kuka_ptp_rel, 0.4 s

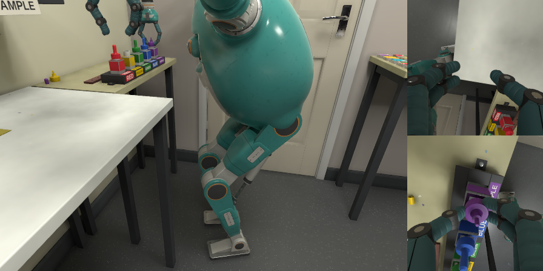R joints 114 123 -82 128 -73 86 33, 349 -420 908, -1 -1 -100, -100 4 1, 22, tips 0 -20 144, 12 18 146, -12 21 147. L joints 131 95 -68 129 -57 101 58, 355 249 1015, 0 0 -100, 98 -17 0, 42, tips 0 30 146, 12 -29 147, -12 -29 146. Torso joints 364. Base. Camera 217 886 1056, -9 -88 -46, -100 10 1

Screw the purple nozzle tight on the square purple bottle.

R: PTP_REL {A1 -1.58, A2 0.38, A3 1.37, A4 0.08, A5 0.32, A6 -0.49, A7 48.77}
R: GRIP(7.8)
L: PTP_REL {A1 0.06, A2 0.03, A3 0.04, A4 0.00, A5 0.05, A6 0.04, A7 0.01}
L: GRIP(42.8)
